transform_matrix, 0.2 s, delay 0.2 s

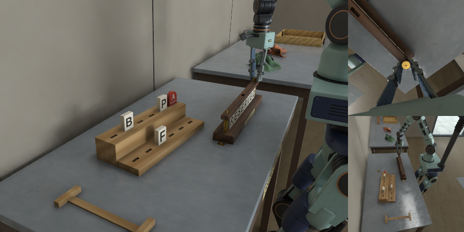R 329 -314 920, -1 0 -100, 89 -46 -1, 25. Base. Camera 84 958 1292, 40 -82 -41, -89 -45 1
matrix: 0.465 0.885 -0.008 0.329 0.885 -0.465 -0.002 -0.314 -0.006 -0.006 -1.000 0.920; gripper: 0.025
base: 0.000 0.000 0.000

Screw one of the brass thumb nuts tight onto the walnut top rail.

matrix: 0.724 0.690 -0.011 0.328 0.690 -0.724 -0.004 -0.314 -0.010 -0.005 -1.000 0.921; gripper: 0.000
